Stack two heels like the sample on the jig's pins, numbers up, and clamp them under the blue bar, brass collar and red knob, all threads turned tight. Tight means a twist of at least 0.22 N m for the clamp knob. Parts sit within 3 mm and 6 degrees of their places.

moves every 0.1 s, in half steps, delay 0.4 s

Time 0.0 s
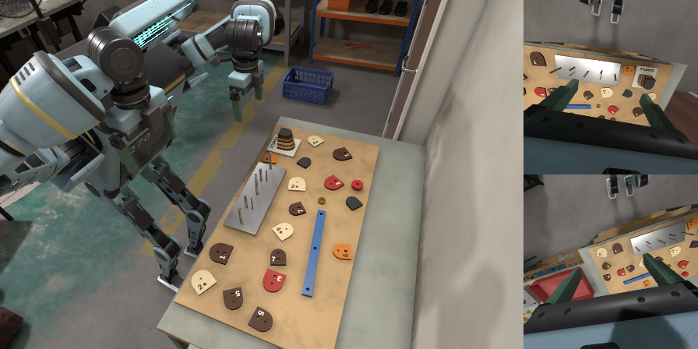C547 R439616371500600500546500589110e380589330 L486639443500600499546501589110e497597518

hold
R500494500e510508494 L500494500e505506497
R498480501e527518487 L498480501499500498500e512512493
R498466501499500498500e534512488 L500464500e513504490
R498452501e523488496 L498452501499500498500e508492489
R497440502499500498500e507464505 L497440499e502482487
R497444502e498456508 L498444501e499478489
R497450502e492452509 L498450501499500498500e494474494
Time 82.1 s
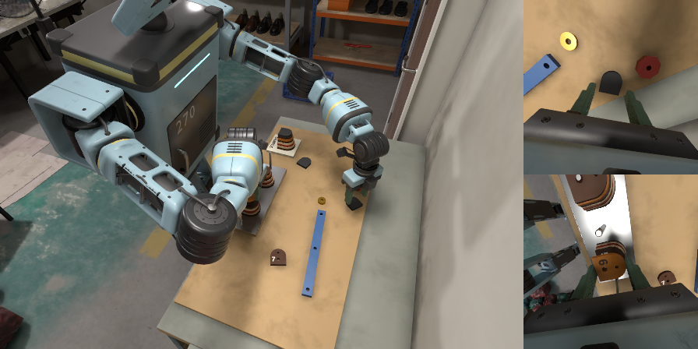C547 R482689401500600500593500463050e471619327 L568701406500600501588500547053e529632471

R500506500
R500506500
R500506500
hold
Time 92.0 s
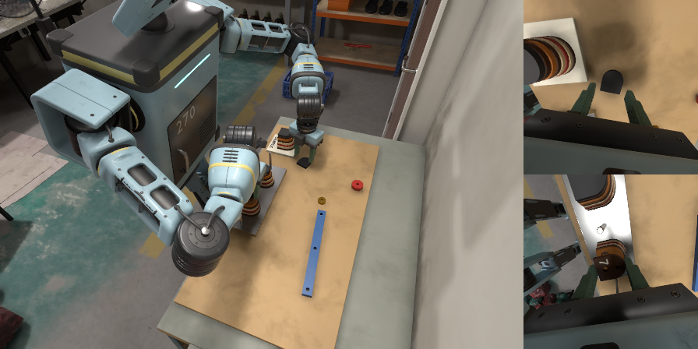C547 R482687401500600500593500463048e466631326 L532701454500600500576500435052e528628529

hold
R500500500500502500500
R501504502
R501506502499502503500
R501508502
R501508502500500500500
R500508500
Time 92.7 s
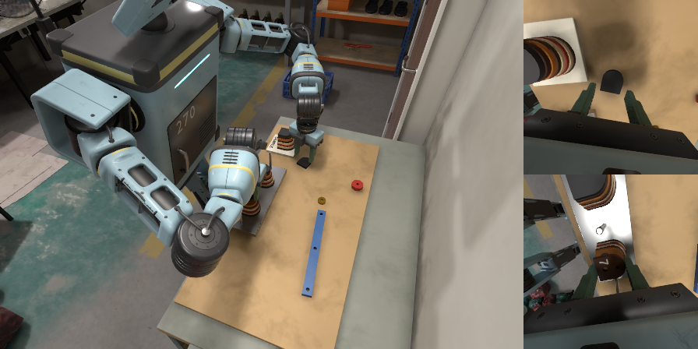C547 R482689401500600500593500463048e466632326 L532701454500600500576500435052e528628529

R500508500
R500508500
R500508500
R500510500
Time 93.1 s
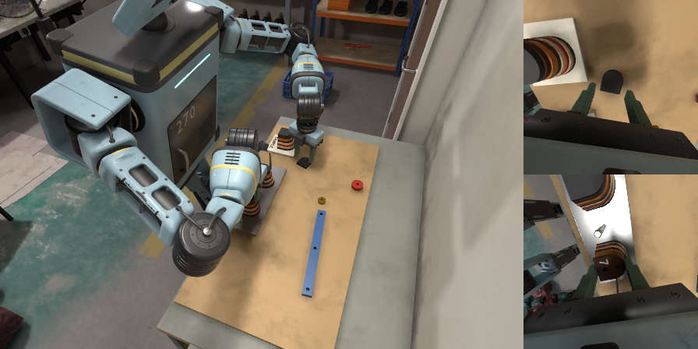C547 R482690401499600500593501462048e466633326 L532701454500600500576500435052e528628529

R500508500
hold
hold
L503506501
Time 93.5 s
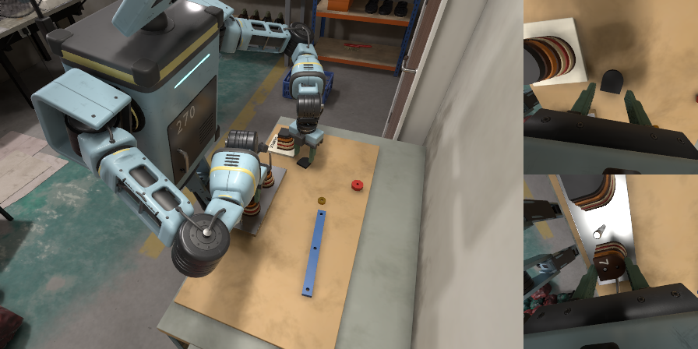C547 R482692401499600500593501462048e466634326 L532701454500600500576500435052e528628529

L503514501
L503524501
L503530501
L503530501
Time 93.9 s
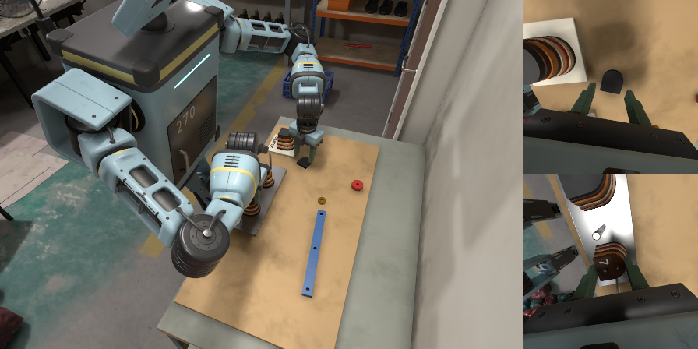C547 R482693401499600500593501462048e465634326 L532701454500600500576500435052e528628529

L503526501e500504496
L500516500
R500500500500500500510 L501506497500500500486
hold
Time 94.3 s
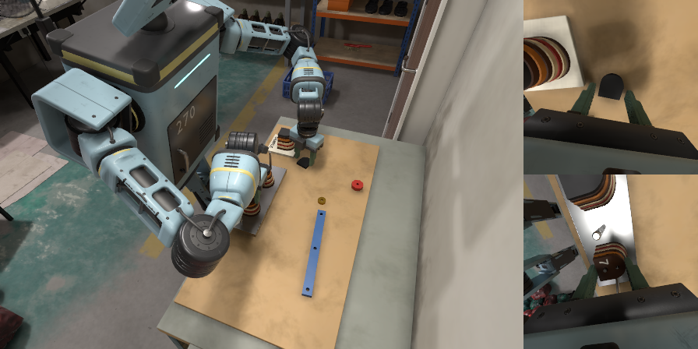C547 R482693401499600500593501462048e465634326 L533705455500600500576500435052e527630529

hold
L498500501500500500495
hold
hold
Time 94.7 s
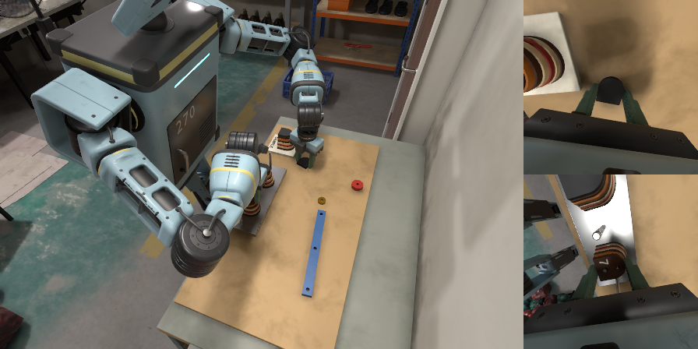C547 R482693401499600500593501462048e465634326 L533709454500600500576500435042e527631528

hold
R499492498 L501492502
R500478496 L500480500500502500500
R499458482 L492456491500506500500
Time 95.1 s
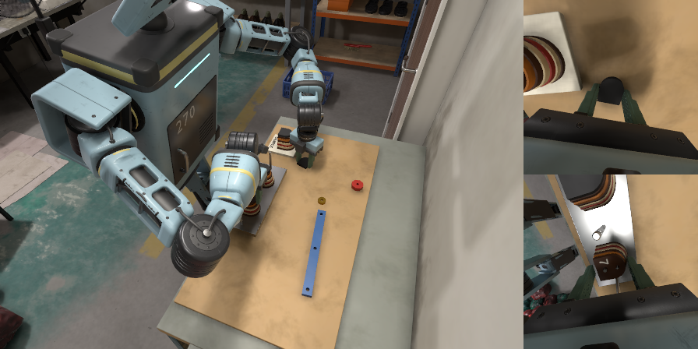C547 R482693401499600500593501462058e465634326 L533709455500600500576500435040e527631528

R496444461500498500500 L481436479500514500500
R498454423500496500500 L464422461500526500500
R501474392501496502478 L444414442500538500500
R512488383501496502500e411460424 L431412426502548499500
R523496390500496500500 L424414419502554499500
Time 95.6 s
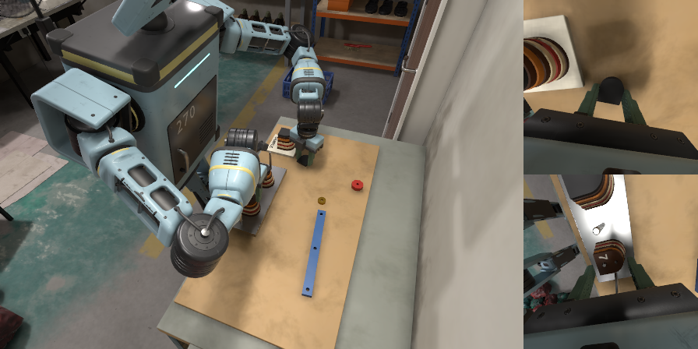C547 R482690401499600500593501462058e465631325 L533706454500600500575500434040e528629528

R538500408499496498500 L422424418501556502500
R549500424499494498500 L422438418501558502500e519470386
R562498442500494500500 L422458418500558500500e508476380
R574500456500496500500 L421476416500556500500e497488380
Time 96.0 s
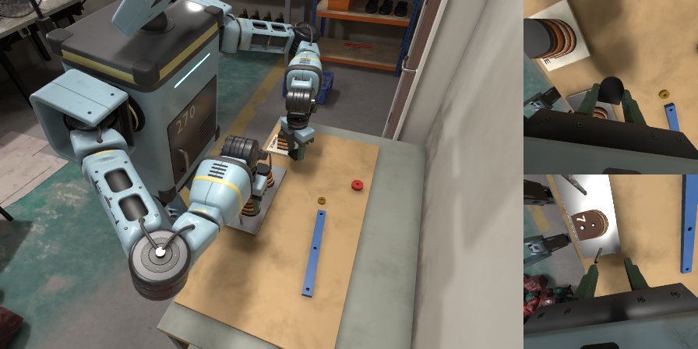C547 R483681380499600500594501465040e450623310 L522686442501600500555500416040e533624518

R587510476500496500500 L423498417500554500500e485502384
R602520493499494498500 L427514419498554501500e475508390
R614544511 L432538428498548501500
R617566524499496498500 L443552440498540501500
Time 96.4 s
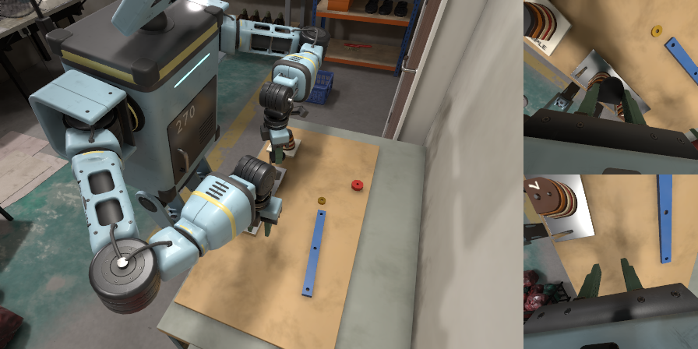C547 R491681364500600500595500468036e443619305 L507673426501600501520500402040e537618493

R599576529500496500500 L462560462498526501500
R575570527 L482558480498514501500
R540550519 L494544494
R514528508 L497526499
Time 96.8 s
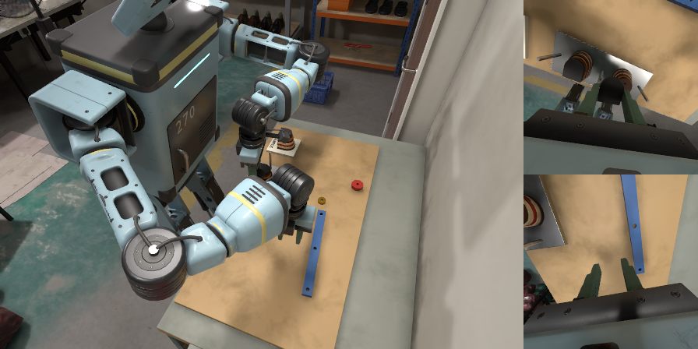C547 R514686360500600500596501472036e455621312 L488676407501600501476501403040e532620470

R501512502
L500504500
hold
hold
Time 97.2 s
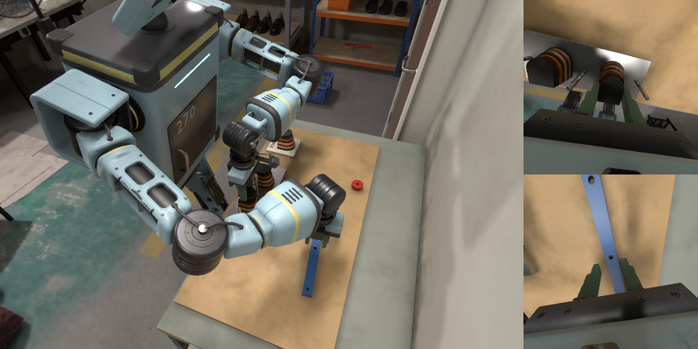C547 R530700365499600500596501474036e467628325 L483687401500600500463501407040e528626463

hold
hold
hold
L499504498
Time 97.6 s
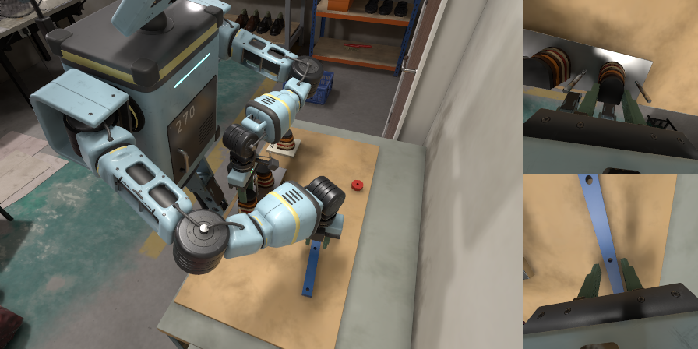C547 R531701365500600500596501474036e467629325 L483689401501600500463500407040e528627463

L499506498
L498508501
L498508501
L500508500
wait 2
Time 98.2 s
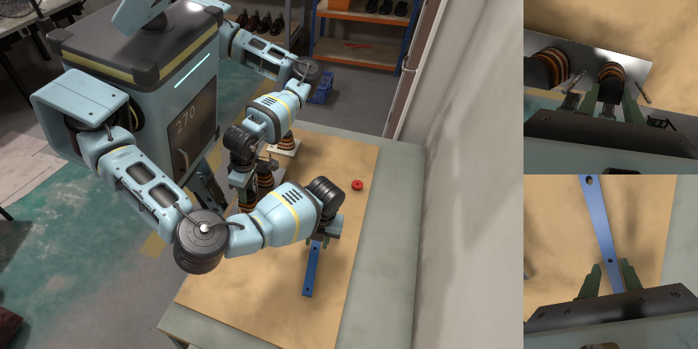C547 R531701365500600500596500474036e467629325 L483689401501600500463501407040e528627463

R500508500
R500514500499498498500
R499524498
R499532498
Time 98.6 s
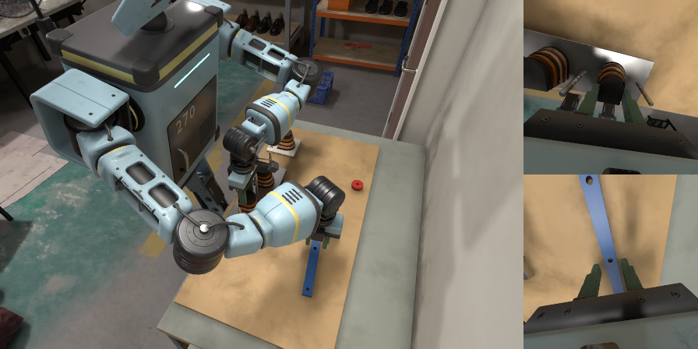C547 R531701365500600500596500474036e467629325 L483691401500600500463500407040e527628463

R497534499
R500528500
R502516499
R500506500500500500480 L500502500500500500511
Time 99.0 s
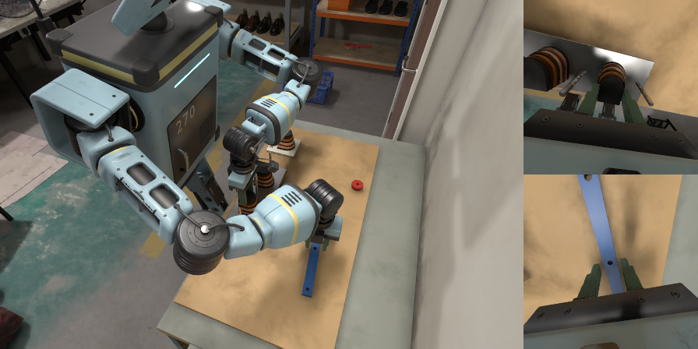C547 R530705365500600500597500475036e467630326 L483691401500600500463500407040e527628463

hold
hold
hold
L500498500
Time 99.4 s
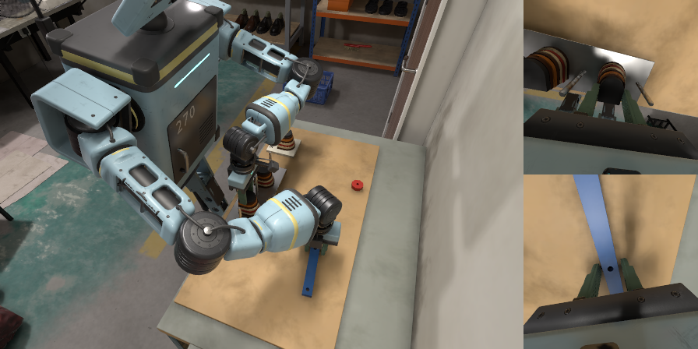C547 R530710365500600500597500475036e467633327 L483691401500600500463500407040e527628463

L500490500
L501476502
L504448507500498500500
L513426518500494500500
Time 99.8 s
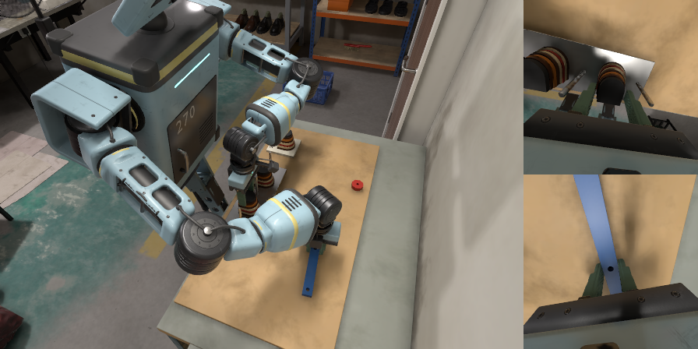C547 R530710365500600500597500475026e467633327 L483691401500600500463501407051e527628463

R500496500 L534422552500484500500
R500488500 L557434585500476500500
R497474504 L573460601500470500500
R494462510 L583484602502466499500
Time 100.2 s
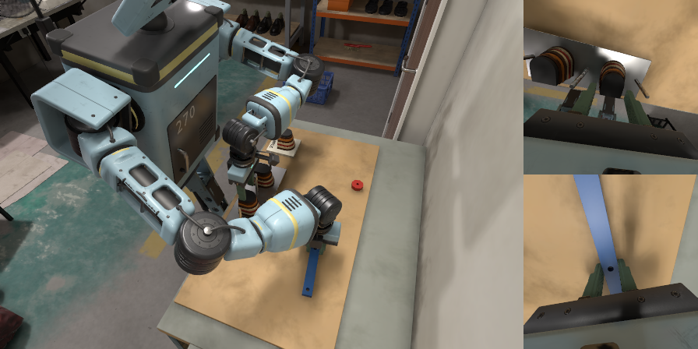C547 R530710365500600500597500475026e467633327 L483683402500600500464500407051e528625464

R489452513500502500500 L590498594503464501500
R483444519 L594500580501464502500e500486626
R471440535500502500500 L597502567500466500500e492484608
R459434549500502500500 L603500557502464499500
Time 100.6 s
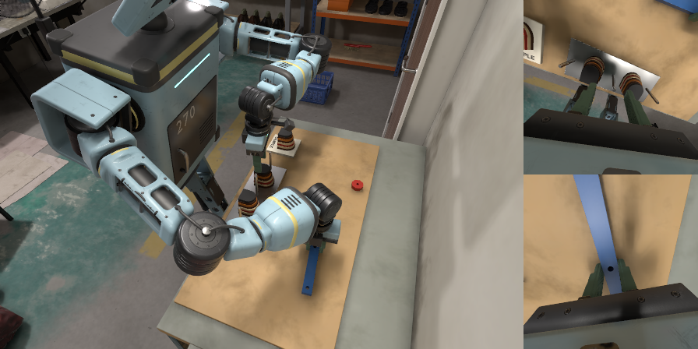C547 R530707365500600500597500475026e466632326 L496671420501600500482500402051e536618482

R450436558501504502500 L605500544502464499500
R448436562501504502500 L610500532500466500500
R447442564501504502500 L614502519500466500500
R445446565500504500500e516478507 L616506506502464499500
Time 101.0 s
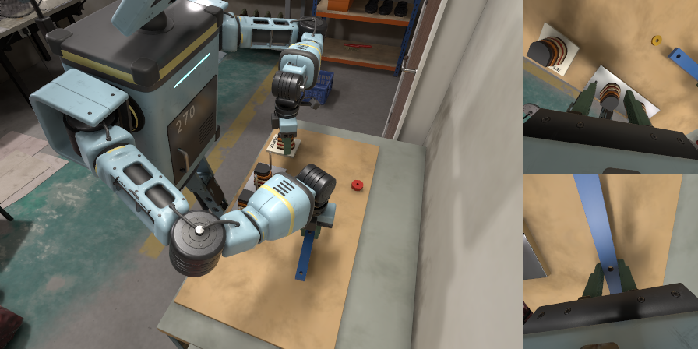C547 R525694371501600500596499473026e466627323 L517671437500600500509500400051e536615509

R445458565500504500500e520482514 L621518491501464497500
R445472565501504502500 L624534480499466498500
R451484560501504502500 L617552471499468498500
R455492555 L608566464499472498500e510524423
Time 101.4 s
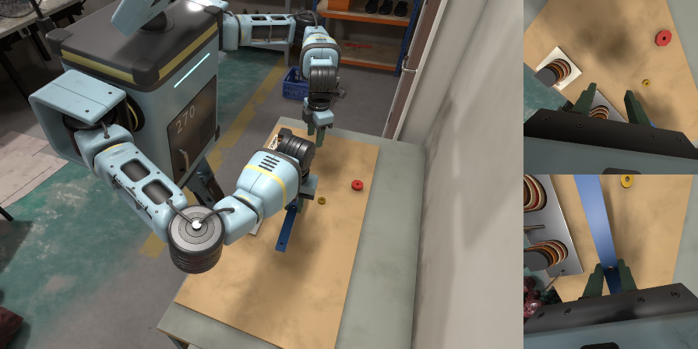C547 R514681384501600500595499470026e466623323 L541671443499600500535500406051e534614520

R454496553500502500500 L597574461501474497500
R451498555500504500500 L586576461501478497500
R452500557500504500500 L557566470499486498500
R457500554501504502500 L527542483499494498500
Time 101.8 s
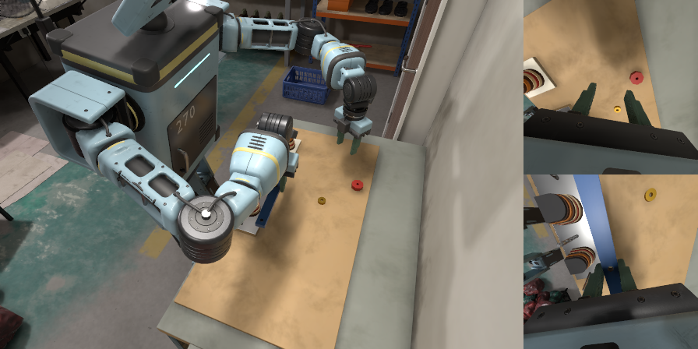C547 R502676398500600500594500467026e471620327 L566679439499600500557500418051e536617512

R464500543 L508522493
R478502526
R487506514500500500500
R495508507
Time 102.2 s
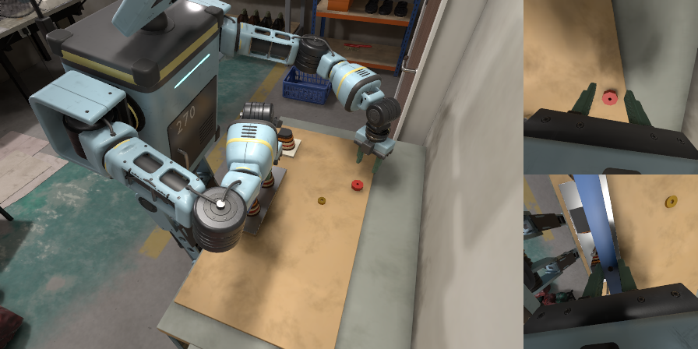C547 R492676410500600500594500465026e475623333 L582694433499600500568500427051e536624494

R497510504
R500510500
R500510500
hold
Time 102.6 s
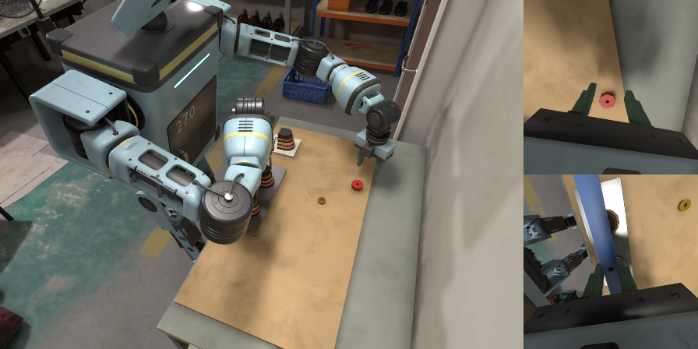C547 R488677415500600500593500464026e478624338 L583695433500600500568500427051e535625492

hold
hold
hold
hold
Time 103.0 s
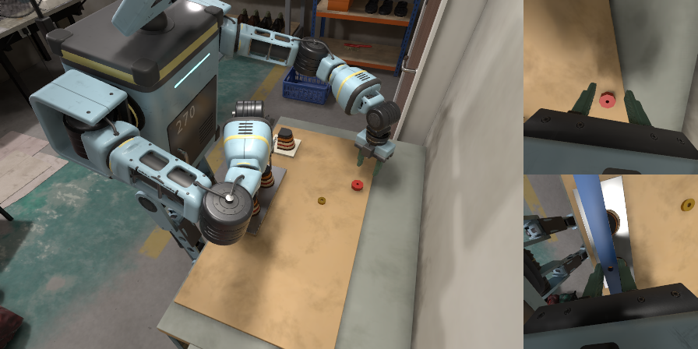C547 R488679415500600500593500464026e478626339 L582695433500600500568500427051e535625492

R502500499
R502502499
R502506499
R502506499
R500508500
R500508500
R500510500
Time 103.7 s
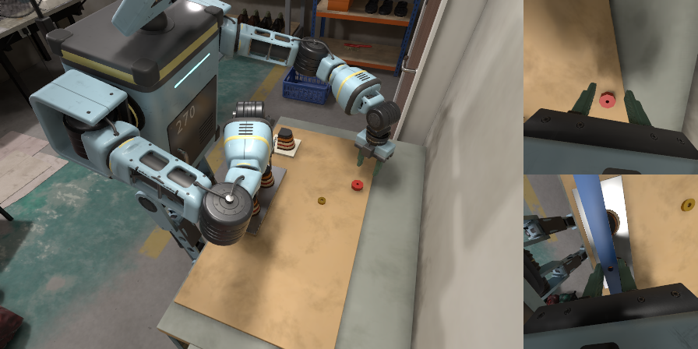C547 R488680415500600500593500464026e478626339 L582695433500600500568500427051e535625492

R501510502
R501510502
R500508500
R500508500
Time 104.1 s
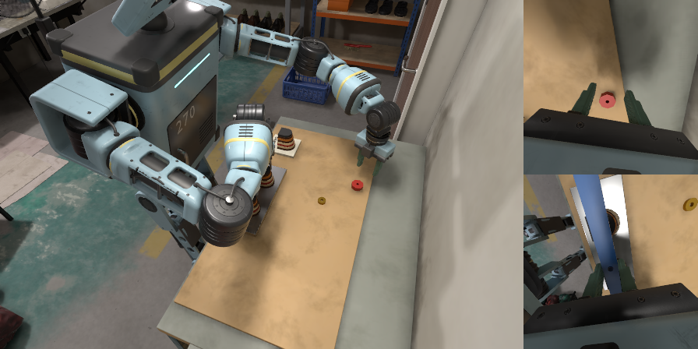C547 R488682415500600500593500464026e477627339 L582695433500600500568500427051e535625492

R500510500
R500510500
R500510500
R500510500
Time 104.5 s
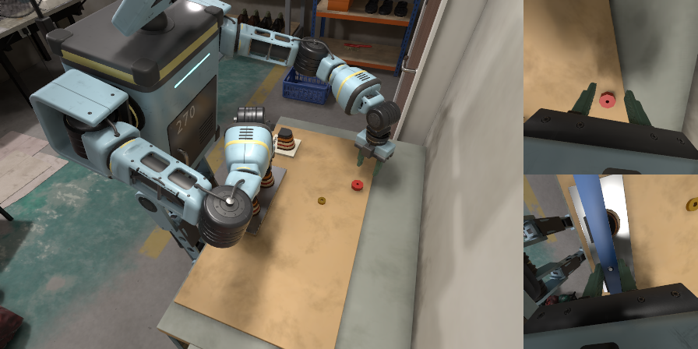C547 R488684415500600500593500464026e477628339 L582695433500600500568500427051e535625492

R500510500
R500510500500502500500
R500510500
R500506500
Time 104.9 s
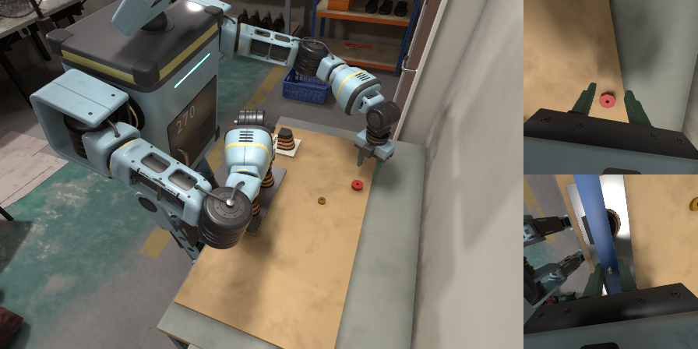C547 R488686415500600500593500464026e477630339 L582695433500600500568500427051e535625492

hold
hold
R500500500500500500510
hold
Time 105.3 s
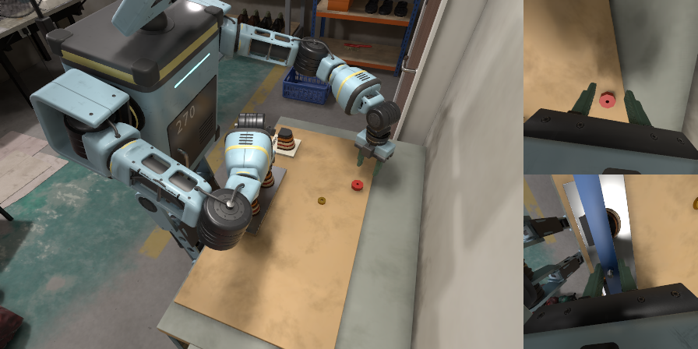C547 R488689415500600500593500463026e476631339 L582695433500600500568500427051e535625492

hold
hold
hold
R500490500
R500476500
